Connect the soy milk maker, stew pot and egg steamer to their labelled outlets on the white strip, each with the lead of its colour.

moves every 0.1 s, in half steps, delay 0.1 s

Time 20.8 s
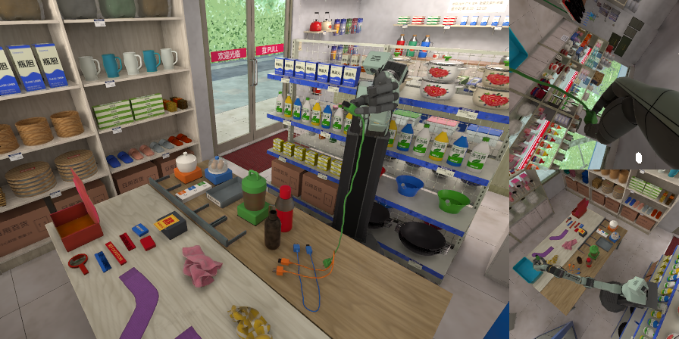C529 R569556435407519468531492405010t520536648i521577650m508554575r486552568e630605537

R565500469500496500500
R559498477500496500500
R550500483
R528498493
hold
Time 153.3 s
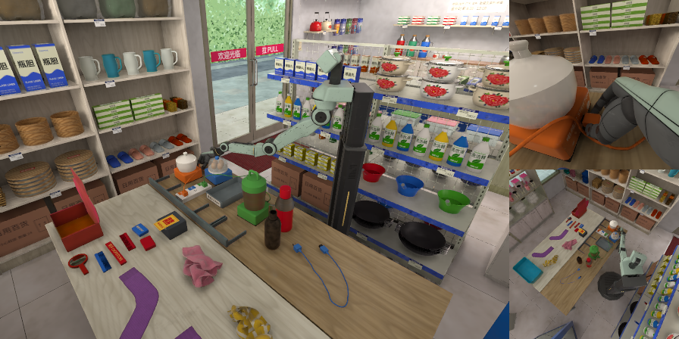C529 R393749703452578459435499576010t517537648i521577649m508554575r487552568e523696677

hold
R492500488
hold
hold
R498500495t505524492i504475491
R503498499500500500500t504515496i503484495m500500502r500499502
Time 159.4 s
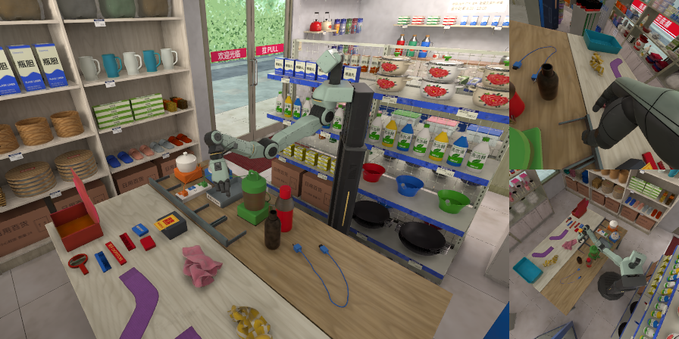C529 R465689534514597517511516402029t519522649i520590650m508552589r487549580e514662598

R575514420505468504500
R577516425502468505500
R578520426501466507500
R581522430501466507500
R584522433501466507500
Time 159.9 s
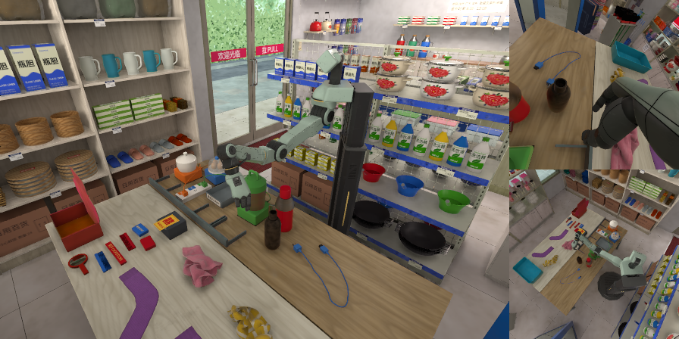C529 R486694512502597524541521411029t519522649i520590650m508552589r487549580e525658582

R585524436501464507500
R585528440501464507500
R587532446500466509500
R584536451500466509500
R583540459501464507500
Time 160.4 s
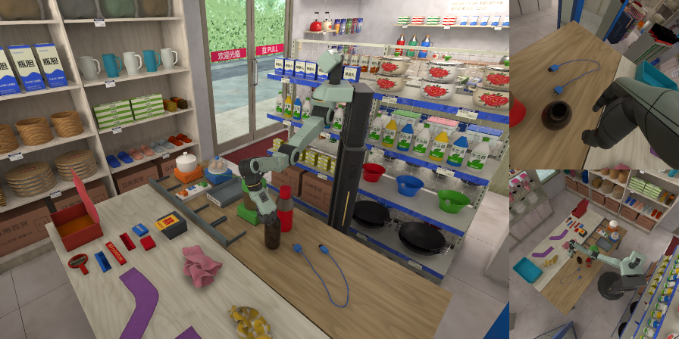C529 R509702495486596523567527430029t519522649i520590650m508552589r487549580e539657570

R581542469504464506500
R577548481505464504500
R570552491505464504500
R565558504505464503500
R558562512506464501500
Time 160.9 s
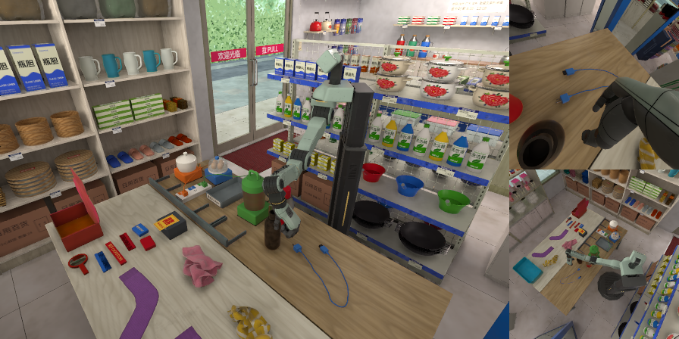C529 R530715489473594520585533459029t519522649i520590650m508552589r487549580e553661562

R556564517507464499500
R553564523510466498500
R548566529510468498500
R542566528508470497500
R529562522506478496500
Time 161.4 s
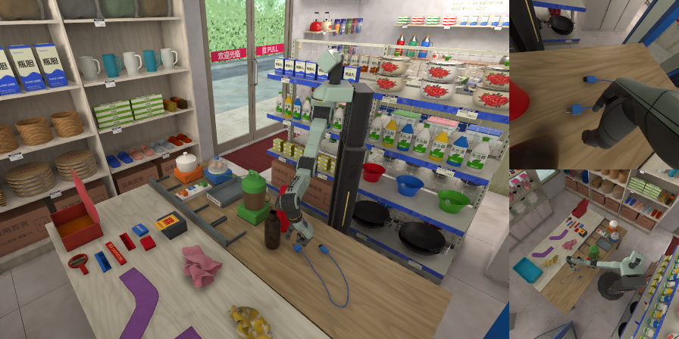C529 R545733495468593517594534492029t519522649i520590650m508552589r487549580e563672562

R517550515505486498500
R507528508
R502508501
hold
R500498500
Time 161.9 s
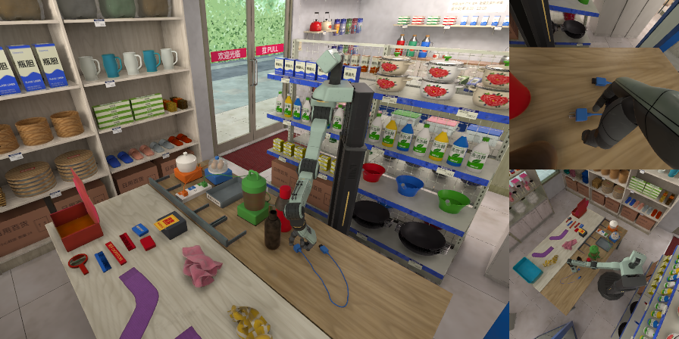C529 R548742497467593517594533502029t519522649i520590650m508552589r487549580e566675563

R502500501500498500500
R502502505499488497500
R502502510501478494500
R504504511502472492500
R504506511501470494500
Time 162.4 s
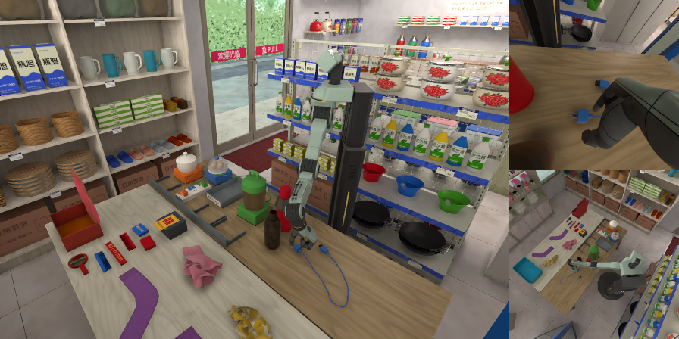C529 R548743498468594513595530513029t519522649i520590650m508552589r487549580e566675563

R505510513501470494500
R505514513501472494500
R503522512503476495500
R502528514502482496500
R501528512501492498500
